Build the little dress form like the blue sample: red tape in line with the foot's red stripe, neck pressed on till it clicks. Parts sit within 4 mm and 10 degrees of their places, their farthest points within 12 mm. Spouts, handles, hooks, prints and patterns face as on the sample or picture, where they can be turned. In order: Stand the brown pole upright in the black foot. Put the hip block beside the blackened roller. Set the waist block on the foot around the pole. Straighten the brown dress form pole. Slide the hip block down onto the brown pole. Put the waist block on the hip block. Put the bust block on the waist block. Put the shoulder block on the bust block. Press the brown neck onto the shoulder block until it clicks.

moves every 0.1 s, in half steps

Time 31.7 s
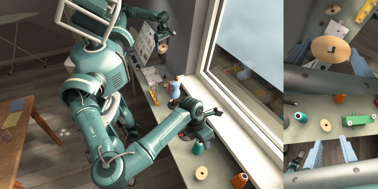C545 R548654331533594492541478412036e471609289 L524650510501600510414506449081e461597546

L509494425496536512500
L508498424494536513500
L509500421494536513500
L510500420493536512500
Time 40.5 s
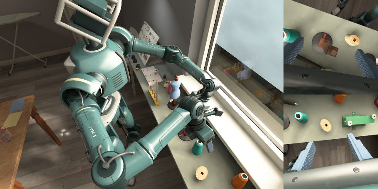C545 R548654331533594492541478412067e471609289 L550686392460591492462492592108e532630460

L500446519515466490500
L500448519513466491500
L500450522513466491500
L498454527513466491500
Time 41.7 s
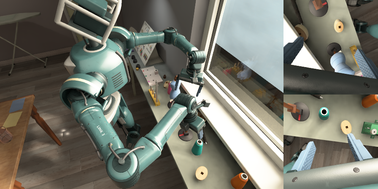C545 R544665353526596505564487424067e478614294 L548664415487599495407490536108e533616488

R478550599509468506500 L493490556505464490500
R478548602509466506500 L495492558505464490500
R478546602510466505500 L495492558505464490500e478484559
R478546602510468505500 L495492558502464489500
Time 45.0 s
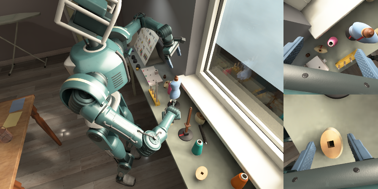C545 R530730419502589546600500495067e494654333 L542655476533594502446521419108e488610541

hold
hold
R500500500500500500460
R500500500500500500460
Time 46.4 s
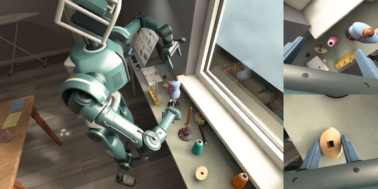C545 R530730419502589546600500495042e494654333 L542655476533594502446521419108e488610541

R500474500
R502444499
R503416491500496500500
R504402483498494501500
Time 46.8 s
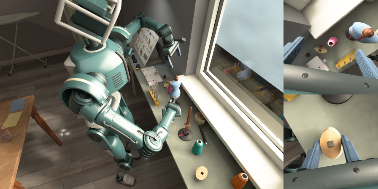C545 R530719418502589546600500496042e495649329 L542655476533594502446521419108e488610541

R508394478498492501500
R508394476500490500500
R507394474500490500500e510440467
R509394473501490502500e508442471
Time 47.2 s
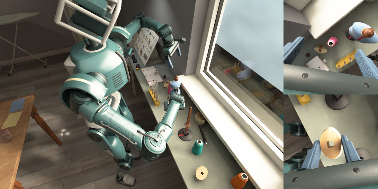C545 R531700414500589546600499502042e498637322 L542655476533594502446521419108e488610541

R511396469501490502500e503446472
R513402461500490500500e499446469
R517408449498490501500e494450468
R522414438498490501500
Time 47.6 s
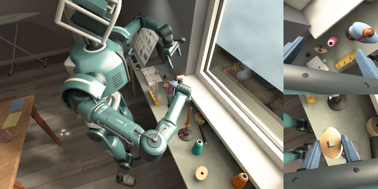C545 R534676405496589546599499511042e498626315 L542655476533594502446521419108e488610541

R526424426500490500500
R528434418501490502500
R530442414501492502500
R529454420500492500500
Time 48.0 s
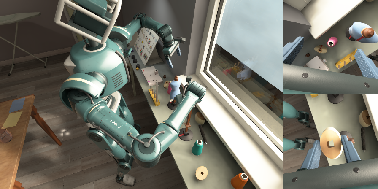C545 R540661388492589546598499518042e493619308 L542655476533594502446521419108e488610541

R518492446500492500500
R508526478500494500500
R501530494
hold
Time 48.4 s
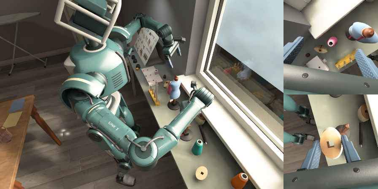C545 R542662381490588546598499522042e492620306 L542655476533594502446521419108e488610541

hold
hold
hold
R510500512
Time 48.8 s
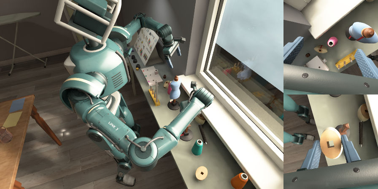C545 R542662381491589546598499522042e491620306 L542655476533594502446521419108e488610541

R521500525499498498500
R528502537
R530504540499500498500
R529506534
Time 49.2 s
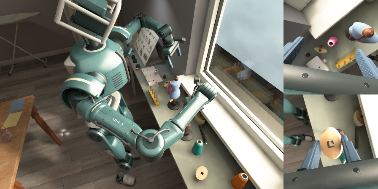C545 R548663388491589545597499523042e497620313 L542655476533594502446521419108e488610541

R523506525
R514510517
R506514510
R502518503
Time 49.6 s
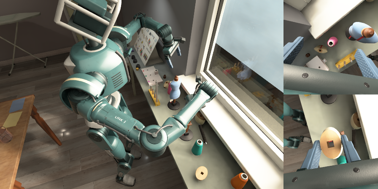C545 R551664392492589545597498522042e500621317 L542655476533594502446521419108e488610541

R500526500
R499532498
R498538497
R497538495
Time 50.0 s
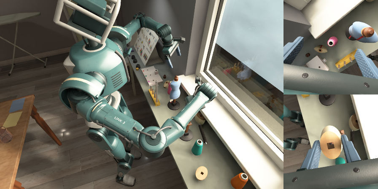C545 R551666392493588547597495522042e499622317 L542655476534594502446521419108e488610541

hold
hold
hold
hold
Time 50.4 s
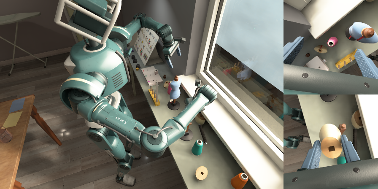C545 R551670392491589545597499522041e499623317 L542655476533594502446521419108e488610541

hold
hold
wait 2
R500520500500500500508
R499540498
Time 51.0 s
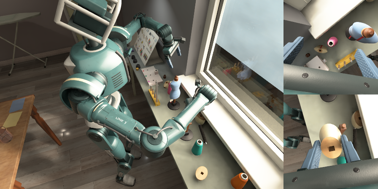C545 R551671392491589545597498522042e499624318 L542655476533594502446521419108e488610541

R499556498500500500508
R502562499500500500508
R500566500
R500564500
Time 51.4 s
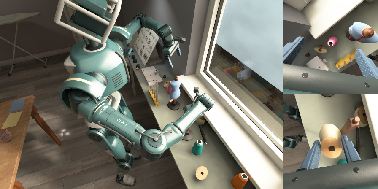C545 R551683392491589545597499522043e499630319 L542655476533594502446521419108e488610541

R502554499
R502546499
R500534500
R501522502
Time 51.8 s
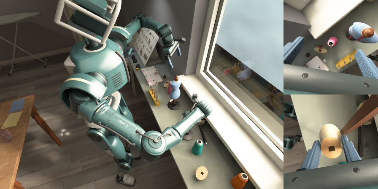C545 R551693391491589545598499522043e498634320 L542655476533594502446521419108e488610541

R501510502
R500504500
hold
hold
hold
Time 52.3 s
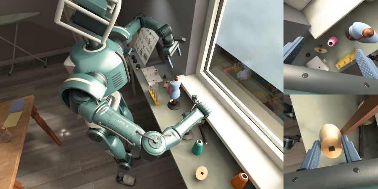C545 R551695391491589545598499522043e498635320 L542655476533594502446521419108e488610541

R500502500500500500525
hold
R503500501
hold
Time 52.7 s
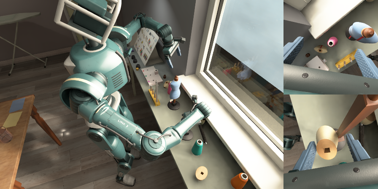C545 R551695391491589545598499522067e498635321 L542655476533594502446521419108e488610541

hold
R500500500
hold
hold
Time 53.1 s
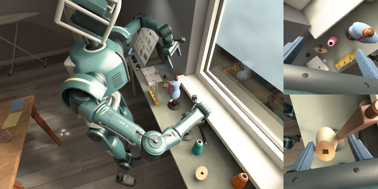C545 R551695391491589545597499522068e498635321 L542655476533594502446521419108e488610541

hold
hold
L491498475500500500492
L482496445
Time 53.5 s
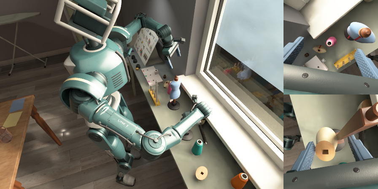C545 R551695391491589545598499522068e498635321 L541655473533594502445521419102e490610540

L470492417e578496459
L465490401e597492440
Re502498499 L460492393e606492420
L461494392500500500500e605492404
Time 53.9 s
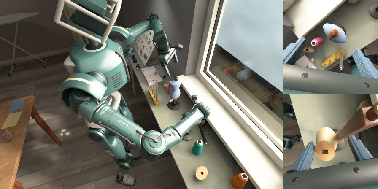C545 R551695391491589545597499522068e498635321 L533653452534594502446522419100e509609528

L464500392501500497500
L468508390501498494500
L471522392502498492500e577480368
L477532394501496490500e559466362
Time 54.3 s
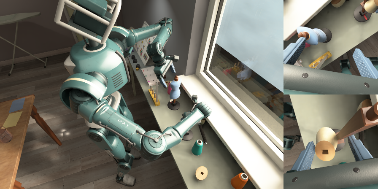C545 R551695391491589545598499522068e498634321 L527656430539592504448526419100e528607502

L483542397502496484500e545472359
L486552400503494482500e531486352
L493558404503494479500e515494353
L498562408503494475500e502526359
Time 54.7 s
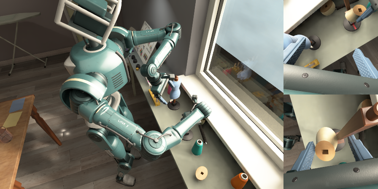C545 R551695391491589545598499522068e498635320 L525667409551585509456535417100e535603471

L508564419502492470500e492550372
Re501496502 L516564433504490466500e481550386
L523562447504490462500
L528558458504492462500
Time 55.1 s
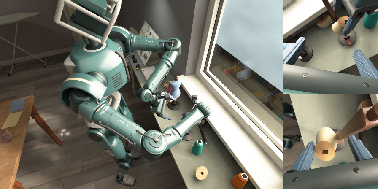C545 R551695391491589545597499522068e498634321 L529680395571569516473547416100e531613446

L530554469502492463500
L532552475502492463500
L531550478502494463500
L529546479502494463500
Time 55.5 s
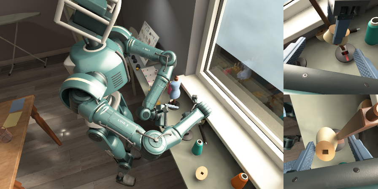C545 R551695391491589545598499522068e498634321 L535690390584550521489553416100e524622432

L524538482501496468500
L517528486500498478500
L510514494500500488500
hold
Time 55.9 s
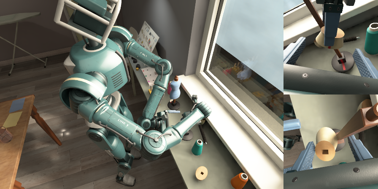C545 R551695391491589545597499522068e498634321 L539695387591534523501554416100e518630426

L501502502500500500500
hold
L503502501501500502488
L515506505
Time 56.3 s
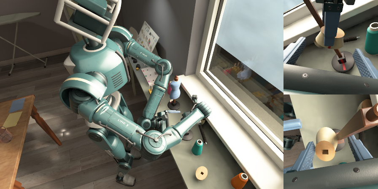C545 R551695391491589545597499522068e498634321 L539696387591534523500555416100e518630426

L530512509
L538514511
L539514508
L537514510
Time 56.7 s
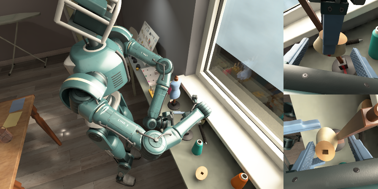C545 R551695391491589545598499522068e498634321 L546698389591534523500555416088e520630428

L534514509
L520508506
hold
L500500500
hold
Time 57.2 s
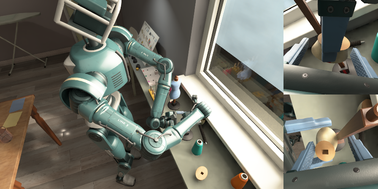C545 R551695391491589545598499522068e498634321 L550700390591534523500555416088e521630430

L501500502500500500460
L500500500500500500460
L500500500500500500460
L500500500500500500460
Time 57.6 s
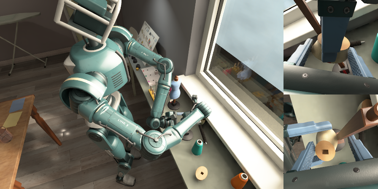C545 R551695391491589545598499522068e498634321 L550700391591534523500555416073e521630430

L500500500500500500490
L500500500500500500490
L500500500500500500490
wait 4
R502482492
R503460482
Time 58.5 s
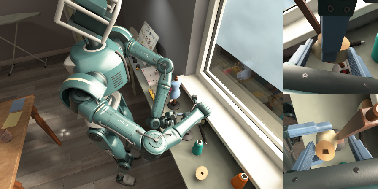C545 R551694391491589545597499522068e498633320 L550700390591534523500555416071e521630430

R503444475500502500500
R501438476497506499500 L500500500
R499422484493516500500 L495502496
R497410495487524501500 L488502493
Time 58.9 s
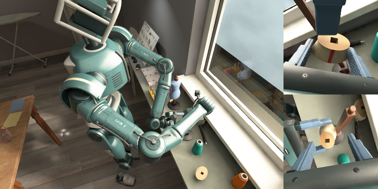C545 R551680386494590543599499517068e497626315 L550700390591534523500555416071e520631429

R496410500485528503500 L485502491
R496422500485532503500 L484502489
R496450500485532503500 L485504488
R496474500484532505500 L484504489
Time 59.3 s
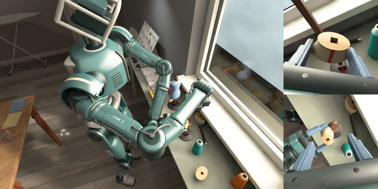C545 R550664386501594533600501495068e498616314 L546701388591534523500555416071e519632427

R496488500484532505500 L477504491497498499500
R496492498484532505500 L469504492490496499500
R494496499486532504500 L460504497481494500500
R496498500485532503500 L456506502474492500500
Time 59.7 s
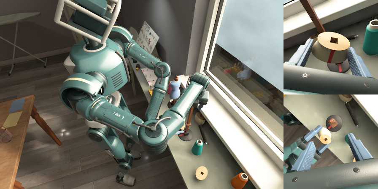C545 R549662386503597522596503471068e500612316 L540702386591536523503549413071e517634426

R496500500485530503500 L460520509469490501500
R496500500487528501500 L467534512466488503500
R496500498491524501500 L478548514466488503500
R497500499493518500500 L485556514466488503500
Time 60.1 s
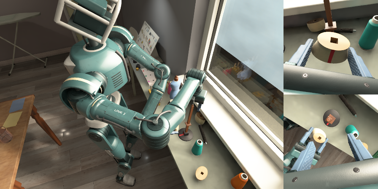C545 R548662386505599512588501452068e501609319 L533708389588542521510527404071e516640429

R500500500496510500500 L491562515468486502500
L491564513468486502500
L493566512475490502500
L495562508482494502500
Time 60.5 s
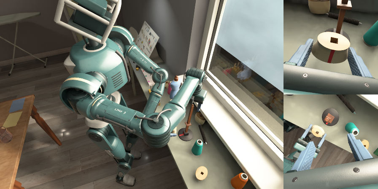C545 R548662386505599510585500448068e502608319 L531722391586547519519505402071e513649433

L496552505489496502500
L498540501
L499534498
L499528498
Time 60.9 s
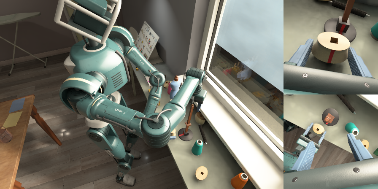C545 R548662386505599510586500448068e502608319 L531731392585549518521501402071e509655433

L500516500
hold
L500500500
hold
R500500500500502500472 L500500500500500500519
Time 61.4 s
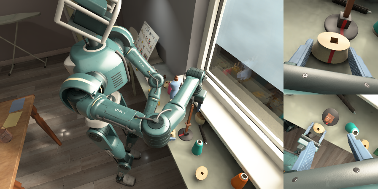C545 R548662386505599510586500448068e502608319 L531733392585549518520501402071e508656433

R501500502498508501500
R504502507498516504500
R506502510496526505500
R509504513494532506500
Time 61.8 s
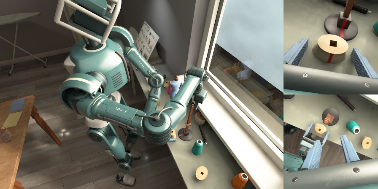C545 R549662387504600508579502439040e503608322 L531733392585549518520501402090e508656433

R509502513494534506500
R509502513494536506500 L498496501
R509504513494536506500 L493474500
R508504516493536504500 L487448499
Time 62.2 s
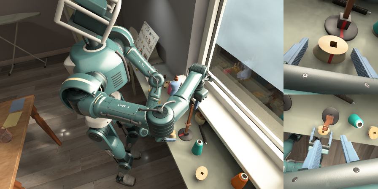C545 R550663390500600503561502421040e506608328 L530731392585549518520501402090e509655433

R510504515493536504500 L483422504500504507500
R509504513493536504500 L484406512503508515500e563430521
R509506513493536504500e511492531 L488398522504510521500e544452512
R509510513492534503500 L491396527506512525500e564416544
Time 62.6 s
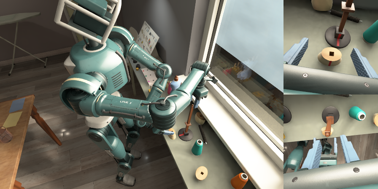C545 R552664393496600498538500407040e509607335 L527713394581556515515504401090e520643438

R506522510494528502500 L496396534506514527500e563388543
R502536506496520500500 L498398534506516527500e554370539
R501548502497512499500 L502402537505516526500e542376554
R498558497 L506402539503516524500e533390574
